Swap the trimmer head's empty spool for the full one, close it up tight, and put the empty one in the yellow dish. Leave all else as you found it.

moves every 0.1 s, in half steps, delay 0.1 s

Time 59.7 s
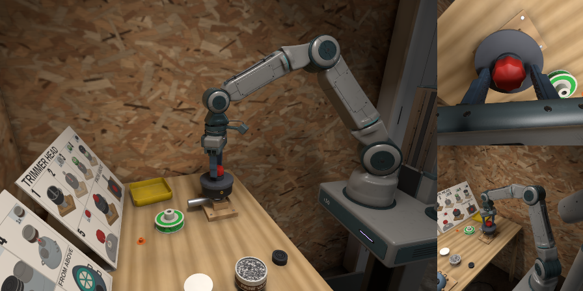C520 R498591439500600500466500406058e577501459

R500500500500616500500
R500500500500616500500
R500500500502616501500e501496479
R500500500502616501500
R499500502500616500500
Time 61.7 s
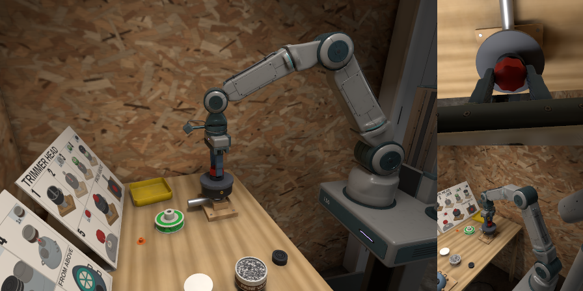C520 R498591439500600500467500595044e578499444

R500500500499440502500
R500500500500412500500
R500500500498394499500
R500500500498386499500
R500500500498384499500e497504531
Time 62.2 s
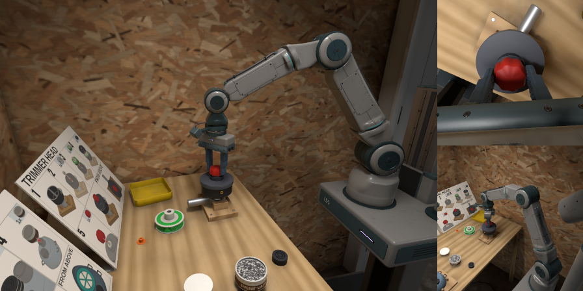C520 R498591439500600500414500550044e579499447

R500500500498384499500
R500500500498384499500
R500500500498384499500
R498500499498384499500
R498500499499384497500e492508531
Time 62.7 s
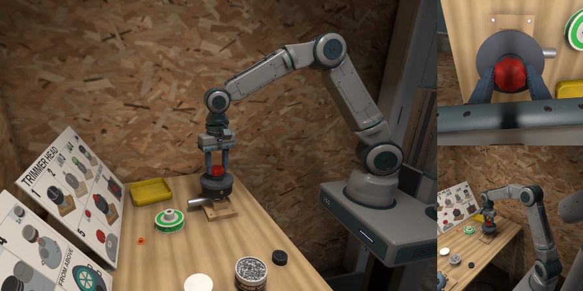C520 R498591439499600500414499448044e578499454

R498500499499384497500
R498500499498384499500
R498500499500384500500
R496500499500382500500
R496500499498382499500e491514535
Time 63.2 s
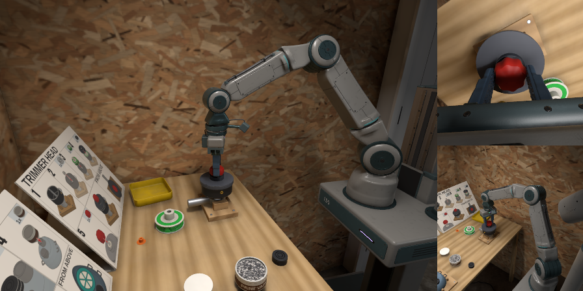C520 R498591439500600500494500400044e577501461

R496500499498384499500
R497500497497384501500
R497500497497384501500
R497500497497384501500e492518538
R499500497498384499500
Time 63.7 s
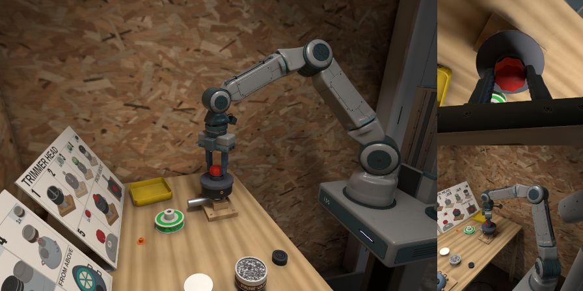C520 R498591440500600501590500457044e575504469

R499500497496382499500
R500500496496382499500
R500500496498384499500e487528540
R500500496498384499500
R501500496498384499500
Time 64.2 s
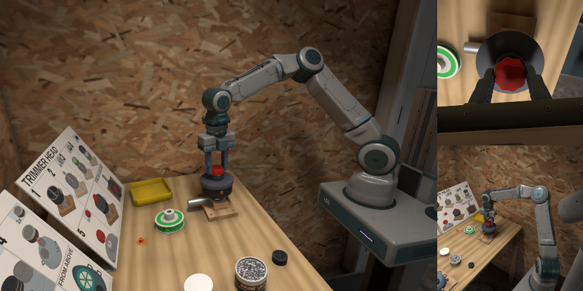C520 R498591440499600501581500559044e573510479

R501500496499384497500
R501500496499384497500
R501500496498382499500e485538535
R501500498500386500500
R501498498500406500500
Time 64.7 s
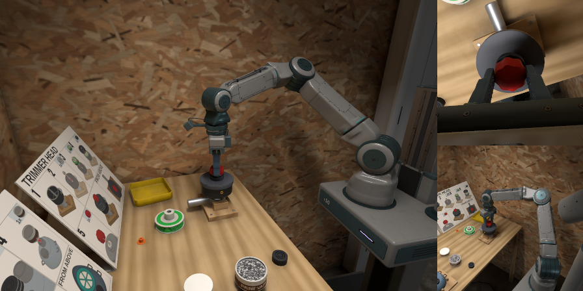C520 R498591439499600500487500599044e570518488

R501496498500432500500
R501494498498462499500
R501490498
R500492500500498500500
hold
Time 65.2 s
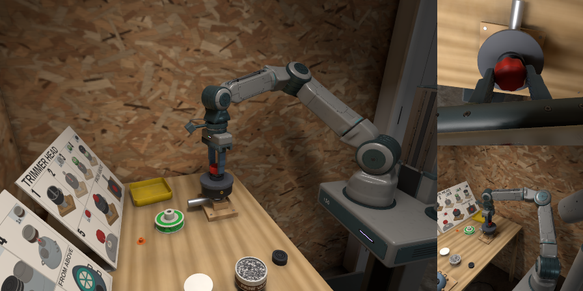C520 R498589439500600500447500585044e568522491

hold
R500488500e499502502
R503476499500504500500
R512474490500524500500
R523480479500546500500
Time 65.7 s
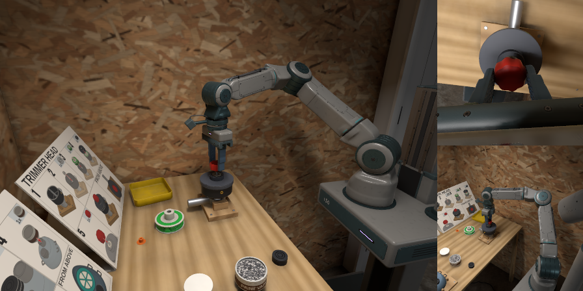C520 R498586439499600500449500586044e569522491

R533490468500568500500
R543498460500586500500
R547504456500594500500
R547508456501596498500e526456459
R546516457501596498500e525460456
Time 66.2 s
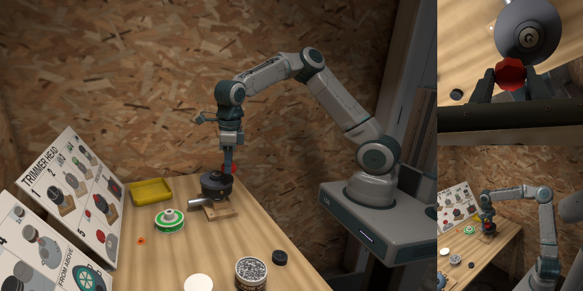C520 R508585429499600500519500598044e575510484

R546522457502596501500e526460452
R547536456502594501500
R545554459500590500500
R536578467500576500500
R529590474500558500500
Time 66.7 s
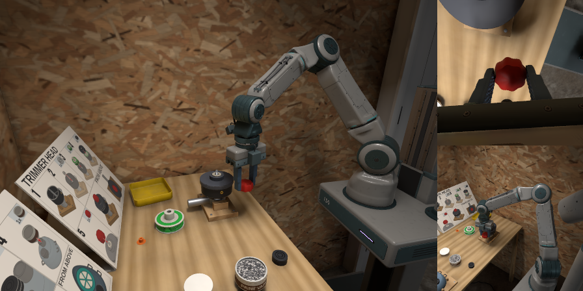C520 R520595418500600501586500551044e581501471

R517592483500536500500
R509582493500518500500
R503560497
R503536499
R500516500
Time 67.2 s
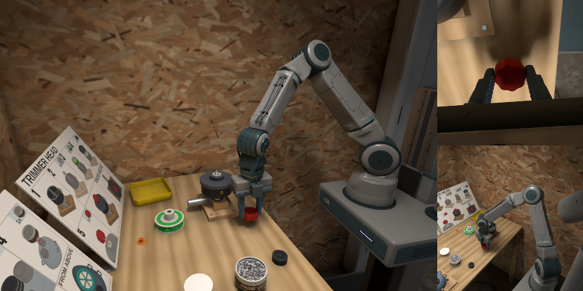C520 R523616415500600501596499529044e573505465

hold
hold
hold
R499506502
R499514502
R502522501
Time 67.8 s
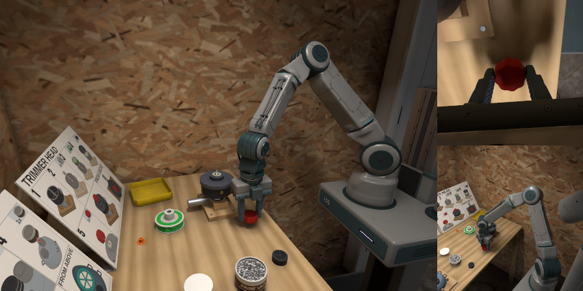C520 R523618415500600501596500529044e571506465

R502524501
R500520500e488512504
R500514500
R500508500
R500502500500500500522
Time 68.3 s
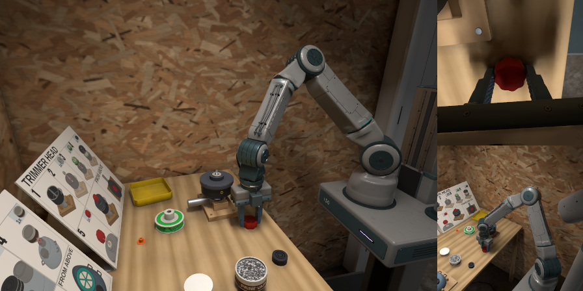C520 R523623415500600501596499529044e568509465

hold
hold
hold
hold
hold
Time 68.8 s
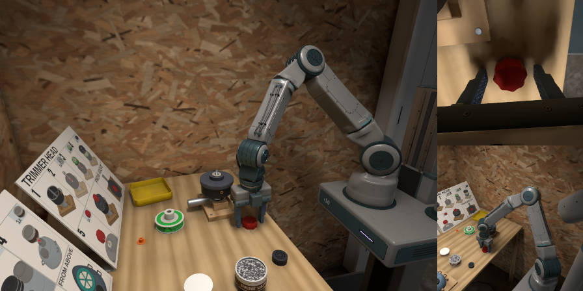C520 R523623415500600501596499529066e568509465

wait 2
R500488500
R500472500
R500446500
R499424502499504502500
R493406508497516503500
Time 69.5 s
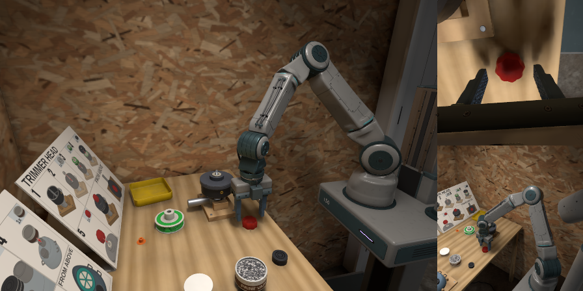C520 R523615415500600501596500529066e572506465

R486400514492534505500
R478408526486558508500
R470422536483578511503
R466442540480590514500e562468495
R462458544480594514500
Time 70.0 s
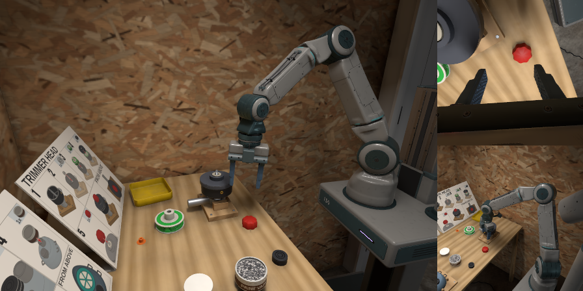C520 R518592421490599492598508480069e589494466

R462470545480594514500
R460476545480594514500
R459484547479594516500
R457492546481592516500
R457506541482582513500
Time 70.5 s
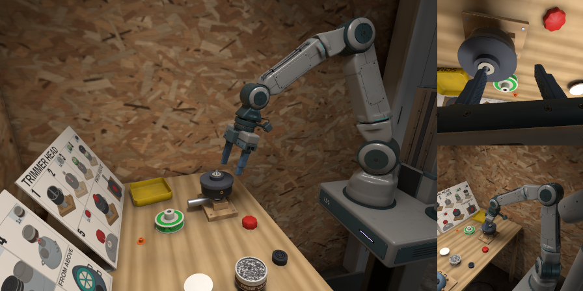C520 R509585432471595490553508416069e600489461

R460518532486566510500
R471526521492538505500
R483524506497516503500
R491514501
hold
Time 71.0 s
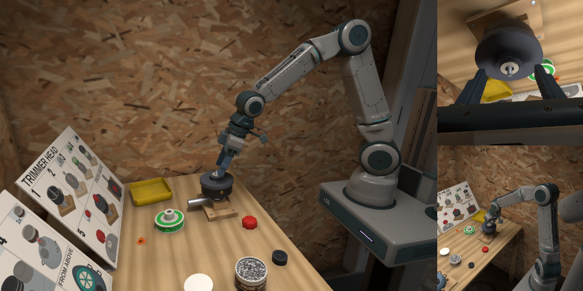C520 R500590439460592497506499400069e596490458

R500500500
hold
R500502500
R497510501
R494520500
R489524500
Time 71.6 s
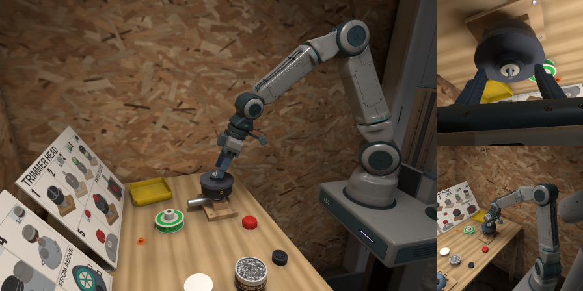C520 R499591439460592497506500400069e595491458

R489522500
R494512500
R498504499
hold
R500500500500500500460
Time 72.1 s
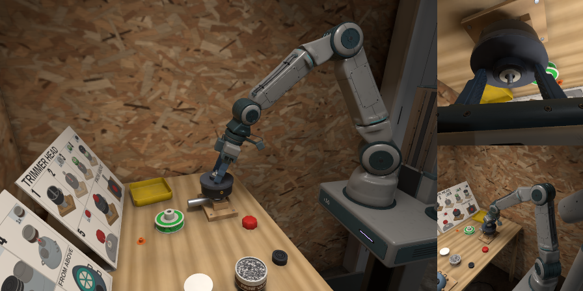C520 R497595439460592497506500400069e591492458

R500500500500500500460
R500500500500500500460
R500500500500500500490
R500500500500500500490
R500500500500500500490
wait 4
R500494500
R500488500
R500476500e511496506
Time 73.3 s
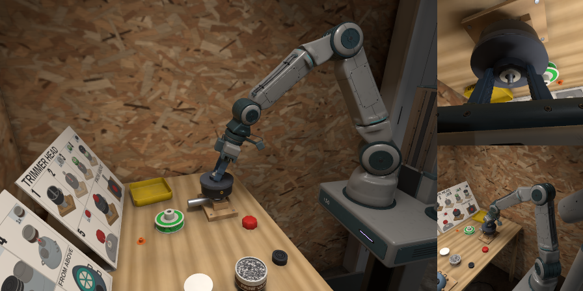C520 R497595439460592497506500400045e591492458

R500462500e517492506
R499456502e521490501
R500446496e525490496
R504452474500494500500
R505468446500488500500
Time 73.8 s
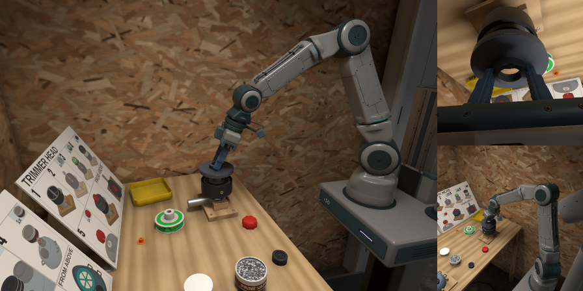C520 R497583439460592497506500400045e596490459

R503488418500482500500
R505504401500480500500
R507516396500478500500
R509524397500478500500
R508542405500480500500
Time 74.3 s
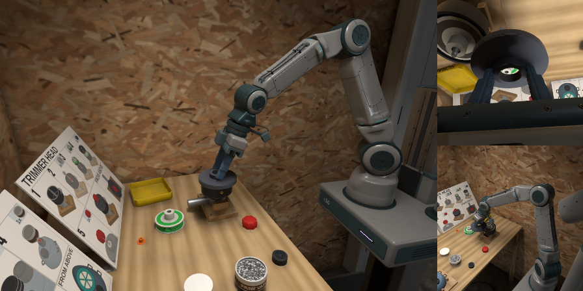C520 R499583415461592491524500403045e594491454

R505560419500484500500
R504578438499488502500
R505590457499490502500
R505590476e451530482
R502580490498498499500e457528484
